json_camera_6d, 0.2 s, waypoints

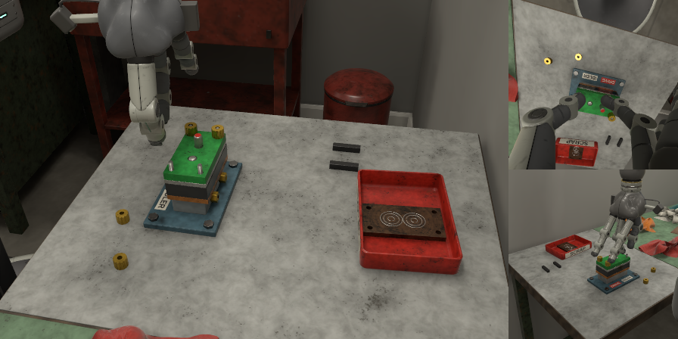R -125 -67 708, 3 80 60, 2 -60 80, 25, tips 0 -25 176, 30 124 157, 0 23 178, -30 124 158. Base. Camera 512, -3 -80 -60
{"arm": {"position": [-0.125, -0.067, 0.708], "rotation": [-0.999, 0.010, 0.035, 0.022, -0.604, 0.797], "gripper": 0.025, "thumb": [0.000, -0.025, 0.176], "index": [0.030, 0.124, 0.157], "middle": [0.000, 0.023, 0.178], "ring": [-0.030, 0.124, 0.158]}, "base": [0.000, 0.000, 0.000]}

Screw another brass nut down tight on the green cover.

{"arm": {"position": [-0.162, -0.033, 0.704], "rotation": [-0.996, 0.073, -0.048, -0.083, -0.600, 0.796], "gripper": 0.025, "thumb": [0.000, -0.025, 0.176], "index": [0.030, 0.124, 0.157], "middle": [0.000, 0.023, 0.178], "ring": [-0.030, 0.126, 0.156]}, "base": [0.000, 0.000, 0.000]}
